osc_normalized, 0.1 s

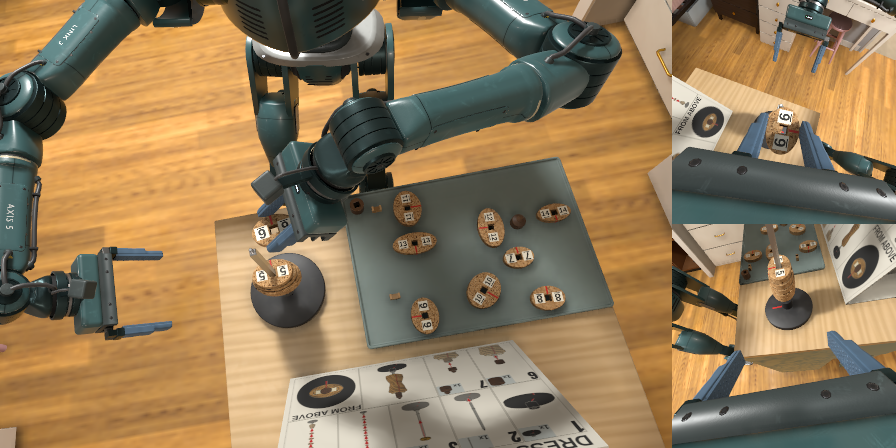R 564 -209 185, -21 67 -71, 96 30 0, 110. L 502 9 333, 22 -61 -76, -94 -34 0, 42. Base. Camera 694 152 900, -33 -10 -94, -4 100 -9

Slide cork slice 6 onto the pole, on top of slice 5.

[0.000, 0.000, 0.000, 0.000, 0.000, 0.000, -1.00, 0.031, -0.054, -0.017, 0.003, -0.004, -0.031, 0.35, 0.000, 0.000, 0.000]
